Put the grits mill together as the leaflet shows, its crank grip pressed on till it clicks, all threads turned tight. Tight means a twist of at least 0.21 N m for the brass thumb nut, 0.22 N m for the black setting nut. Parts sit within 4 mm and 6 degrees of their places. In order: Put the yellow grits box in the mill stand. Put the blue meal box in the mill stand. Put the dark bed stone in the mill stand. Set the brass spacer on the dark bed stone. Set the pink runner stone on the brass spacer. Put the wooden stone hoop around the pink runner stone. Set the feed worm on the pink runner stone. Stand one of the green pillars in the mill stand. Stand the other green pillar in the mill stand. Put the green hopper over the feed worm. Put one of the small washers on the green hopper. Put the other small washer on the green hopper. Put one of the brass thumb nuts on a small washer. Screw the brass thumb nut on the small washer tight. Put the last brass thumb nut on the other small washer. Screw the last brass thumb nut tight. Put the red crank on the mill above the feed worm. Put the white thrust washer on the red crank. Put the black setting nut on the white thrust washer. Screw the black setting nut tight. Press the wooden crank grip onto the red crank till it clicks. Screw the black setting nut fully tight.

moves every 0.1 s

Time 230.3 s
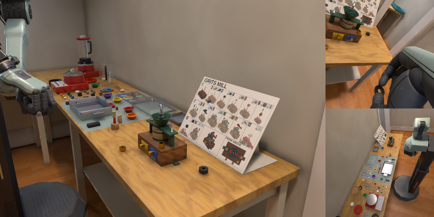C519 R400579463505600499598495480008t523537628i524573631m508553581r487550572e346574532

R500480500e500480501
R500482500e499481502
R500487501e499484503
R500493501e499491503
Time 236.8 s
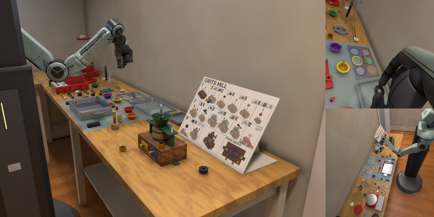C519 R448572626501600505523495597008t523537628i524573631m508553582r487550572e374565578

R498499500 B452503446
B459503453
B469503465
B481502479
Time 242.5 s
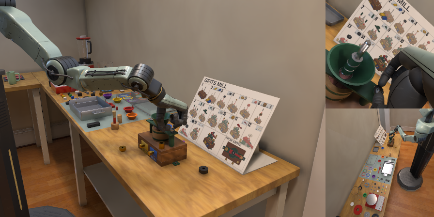C519 R510605491506600502584494554007t522537629i524572631m508552582r487550573e407551508

R500502501
R500504501
R500505501501499500500
R499505501t500503499
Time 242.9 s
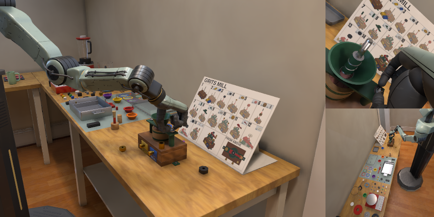C519 R510606492506600503584494554007t522536629i524572631m508552582r487550573e407551508

hold
Rr500500499
Rt501504498m500500499
hold
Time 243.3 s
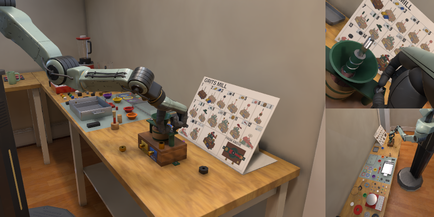C519 R510607492506600503584494554007t522537629i524572631m508552581r487550572e407551508

Rt501503499i500498499
R500500501t500501500i500499500
Rt500499500i500500499m500500501
Ri500501500
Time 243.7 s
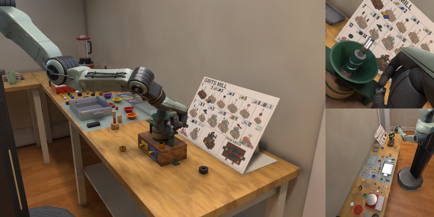C519 R510607492505600503584494554007t522536629i524572631m508552581r487550572e407551508

Rt500498500
Rt500498500i500503500m500500501r500500502
Rt500495500i499507500m500500504r500499504
Rt500495500i499507499m500500506r500499506
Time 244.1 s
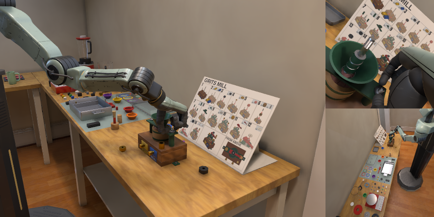C519 R510607492506600503584494554012t522533629i524576631m508552583r487550574e407551508

Rt500498500m500500505r500499505
Rm500500504
hold
Rr500500501
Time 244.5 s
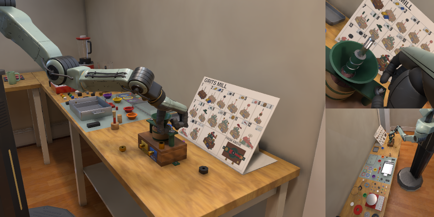C519 R510607492506600503584494554016t522531629i523581630m508552589r487549579e407551508

R500498500
R500491500
R500484500
R500483500
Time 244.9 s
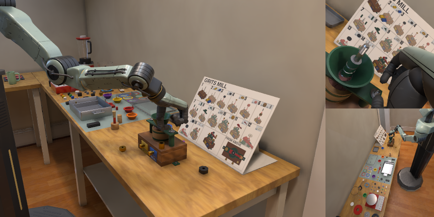C519 R510603492506600503584494554016t522531629i523581630m508552589r487549580e407551508

R499486500
R499492500
R500497500
hold
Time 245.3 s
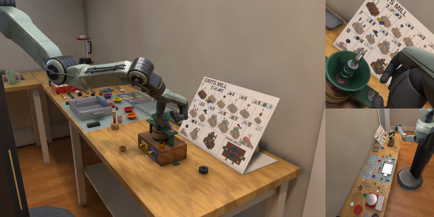C519 R510600492506600503584494554016t522531629i523581630m508552589r487549580e407551508

hold
hold
Rt501497505i499505507m499500505
Rt501486515i500519517m498506526
Rt502473519i501534518m498532550
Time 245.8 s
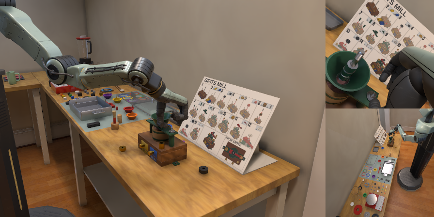C519 R510600492506600503584494554034t523522640i522596645m506554608r487549580e407550508

Rt498468514i506535510m501561551
Rt497472504i503520501m502563530
Rt497484499i506506500m501541508
Rt498492498i504503500m501518500
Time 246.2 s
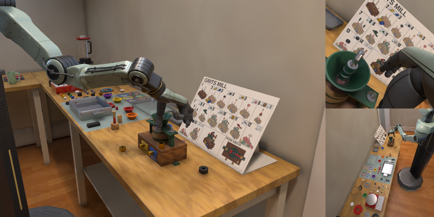C519 R510600492506600503584494554115t520489648i529624650m508622650r487549580e407550508

hold
R498499499t500502501i501497501m500497500
R493492497500501500500t500506501i500494500m500492500
R486484495500503501500t500509501i500492500m500490500
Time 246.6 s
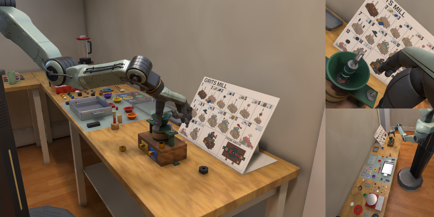C519 R508597491506600503584494553108t520491648i530618651m508619650r487549580e406552507

R477476492500504501500t500511500i500491499m500490500
R470471491500505501500t500508500i500491499m500490500
R464475493500506501500t500505499i500490500m500489500
R460482496500506502500t500504499i500490500m500489500
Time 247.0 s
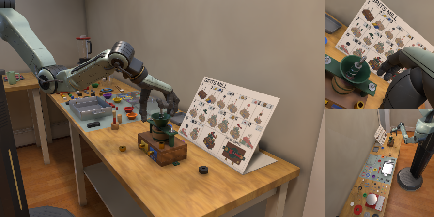C519 R494586488505600502589495546085t520502649i530606650m508605650r487549580e398560508

R456493501500506502500t500507499i500490500m500489500
R453503505500506502500t500509500i500490500m500489500
R453514511500506503500t500510500i500489500m500489500
R456521514500506503500t500511500i500489500m500489500
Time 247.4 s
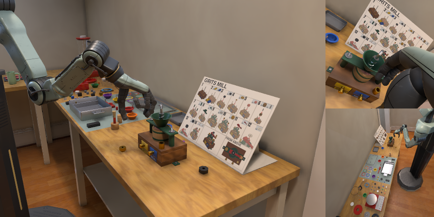C519 R474589490503600501593497537059t520513649i530592650m508591650r487549580e384572513

R462528516500506502500t500510500i500495500m500495500
R468534518500506502500t500510500i500496500m500496500
R474538519500506502500t500499500i500499500
R479539520500506502500t500502499i500496499m500496499r500500499
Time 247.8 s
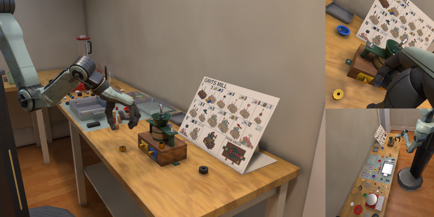C519 R461604498501600500596498528047t520521649i530587650m508586650r487549580e368583523

R484535517500505502500t500502500i500499500m500499500r500499500
R488530515500504501500t500505500m500501500
R491523511500503501500t500501500m500501500r500500501
R493517508500502500500t500504500i500498500m500499500r500501499
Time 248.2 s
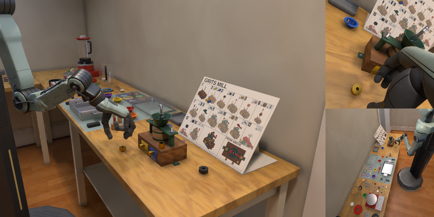C519 R456616504500600500597500523042t520524649i530586650m508585650r487548580e358587531

R496509504500501500500t500502500i500499500m500501500r500501500
R498503502t500504500i500499500m500499500
Rt499500500i500501500m500501500r500500501
R500500500
R500501500
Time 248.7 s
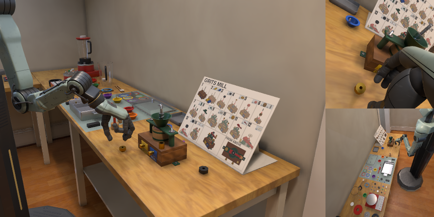C519 R455617504500600500598500522040t519527649i530585650m508585650r487549580e356588532

R502506504500502500500
R504512508499504500500
R505518512499505500500
R506522513500506500500
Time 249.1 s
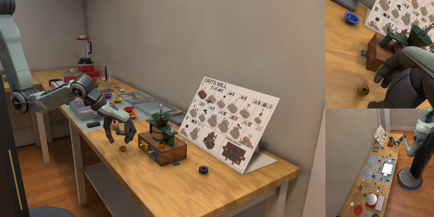C519 R456622508499600500599501517040t519526649i530586650m508586650r487549580e354588534

R506522511500505499500
R504519508500503499500
R502516505500502500500
R500513502
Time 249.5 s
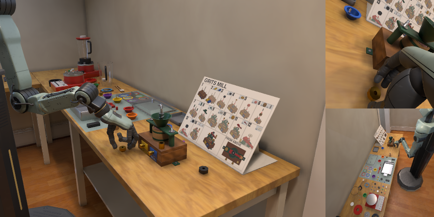C519 R458631511499600500599501512040t519526649i530586650m508586650r487549580e352589536

R500508501
hold
R500500500
Rt500501500m500499500
Rt500505500i500496500m500496500
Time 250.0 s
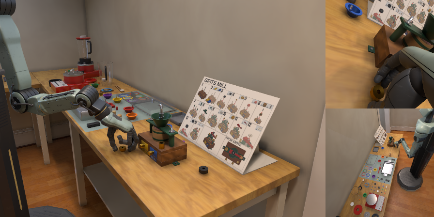C519 R458633511499600500599501511040t519526649i530586650m508586650r487549580e351589537

Rm500495500
Rt500505500i500496500m500495500
Rt500504500i500496500m500495500
Rt500504500i500496500m500495500
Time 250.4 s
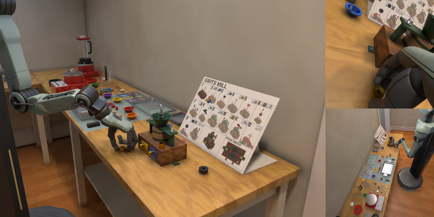C519 R458633511500600500599500511029t519532649i530581650m508579650r487549580e351589537

Rt500504500i500496500m500495500
Rt500504500i500495500m500495500
Rt500499500i500495500m501500500
Rt500502500i500499500m500499500
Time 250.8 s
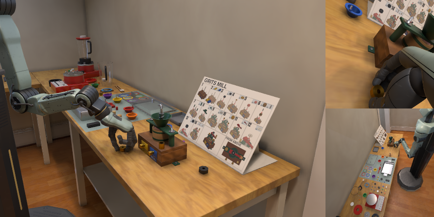C519 R458633511500600500599500511023t519534649i531576650m508575650r487549580e351589537

Rt501508498i500499499m500497499r500500498
Rt501512497i500498499m499495498r500500496
Rt501510497
Rt500509498i499495499m500495498r500500496
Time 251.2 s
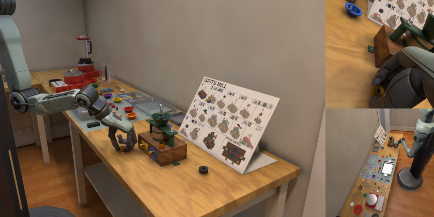C519 R458633511500600500599500511020t520536648i531577650m508575650r487549577e351589537

Rt500509498r500500497
Rm500495498r500500497
Rr500500497
R500499500t501510497r500501497
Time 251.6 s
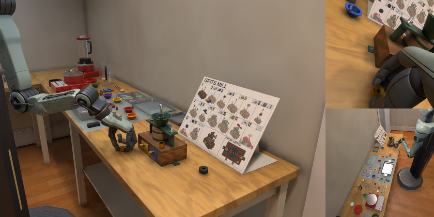C519 R458633511500600500599500511020t520536649i531576650m508575650r487549573e351589537

R500491500t501511497i499495498r500501497
R500480500500498500500i499494498r500501497
R501471500500494500500t500511497m500494498r500501497
R501465500500489500500t500512497
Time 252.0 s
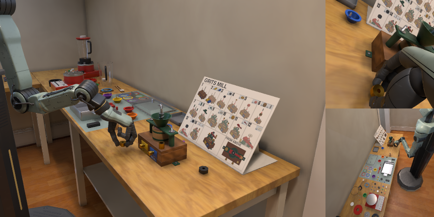C519 R458625512500600500599500516020t520536648i530576650m508575650r487550569e353589536

R506465502500485500500i499493498r499501499
R513468504500483500500
R519471506500482500500
R522473508500482501500
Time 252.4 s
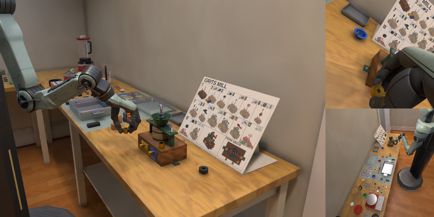C519 R463611513501600499592500539020t520536648i530576650m509575650r486551568e364585530

R524474509501483501500
R524474509501483500500
R523474509500483500500
R523474509500483500500
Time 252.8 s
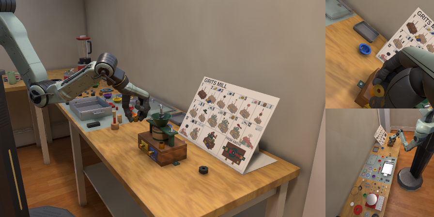C519 R474600517500600499578501562020t520536648i530576650m509575650r486551568e381578525

R524477508501483500500
R525482509501484500500
R524490509500486500500
R522498508500488499500
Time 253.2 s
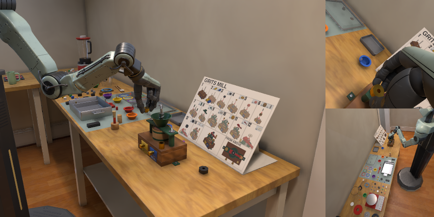C519 R484593521500600499561501579020t520536648i530576650m509575650r486551568e395568522

R515505506500492499500
R509509504500495500500
R504508501
hold
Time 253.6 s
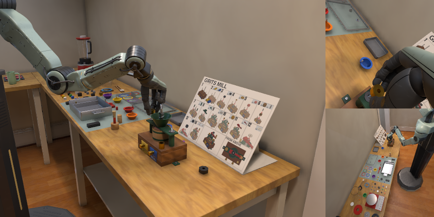C519 R489596523499600499554501584020t520536648i530576650m509575650r486551568e400564521

hold
hold
R500500500500500499500
R500503500
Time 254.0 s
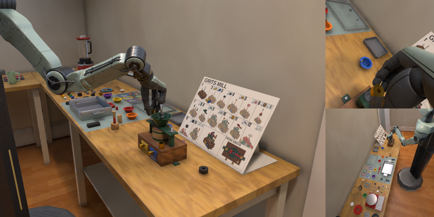C519 R489596523500600500554500584020t520536648i530576650m509575650r486551568e400564521

R499505500
R498505500
R499504500500500499500
R500504500
